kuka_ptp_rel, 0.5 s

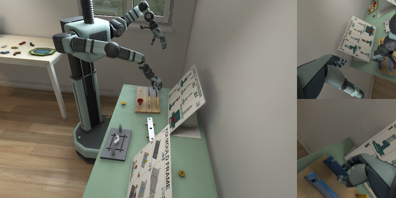R joints 93 -18 59 70 38 17 -36, 484 195 56, 0 1 -100, 81 59 1, 22, tips 13 22 104, 20 57 105, 5 57 105, -9 34 56. L joints 167 68 48 135 77 -6 -28, 400 299 330, 0 0 -100, -100 0 0, 81, tips 13 10 103, 18 -89 104, 3 -89 105, -11 -90 102. Torso joints 765. Base. Camera 1057 -772 792, -44 67 -60, 81 58 6

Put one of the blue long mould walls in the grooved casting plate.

R: PTP_REL {A1 0.03, A2 0.09, A3 -0.03, A4 0.06, A5 -0.05, A6 -0.02, A7 -0.02}
R: GRIP(16.0)
R: SET_thumb({thumb_x -0.1, thumb_y 4.1, thumb_z -0.1})
R: SET_index({index_x -1.0, index_y -1.9, index_z 0.0})
R: SET_middle({middle_x -1.0, middle_y -1.9, middle_z 0.0})
